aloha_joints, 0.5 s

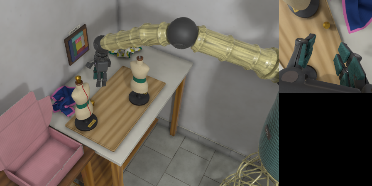R joints 114 -3 -34 69 49 -54 115, 934 -438 182, 13 6 -99, 37 -93 -1, 53. Torso joints 715. Base. Camera 695 712 1276, 1 -70 -72, -100 -3 1
[1.992, -0.048, -0.601, 1.202, 0.847, -0.934, 2.015, 0.48, 0.715, 0.000, 0.000, 0.000]

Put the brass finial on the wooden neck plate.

[1.753, -0.035, -0.622, 0.857, 0.726, -1.062, 2.079, 0.48, 0.715, 0.000, 0.000, 0.000]
